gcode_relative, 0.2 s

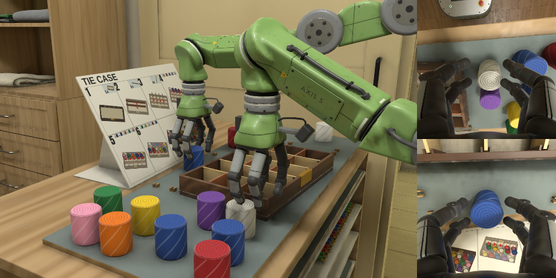R 678 -91 68, 0 0 -100, 11 99 0, 57, tips 19 -36 147, 18 36 147, -18 36 147, -18 -36 147. L 386 154 99, 0 0 -100, 11 99 0, 49, tips 18 32 146, 18 -33 146, -18 -33 146, -18 32 146. Base. Camera 129 771 386, 49 -83 -27, -86 -51 0

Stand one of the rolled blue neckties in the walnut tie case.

T1 G91 G1 X0.0 Y-0.6 Z-1.2 A0.0 B0.0 C0.0 S46.7
T1 M100 (thumb) 0.0 4.8 0.0
T1 M100 (index) 0.0 -5.5 0.0
T1 M100 (middle) 0.0 -5.3 0.0
T1 M100 (ring) 0.0 5.3 0.0
T2 G91 G1 X0.0 Y0.0 Z0.0 A0.0 B0.0 C0.0 S49.2
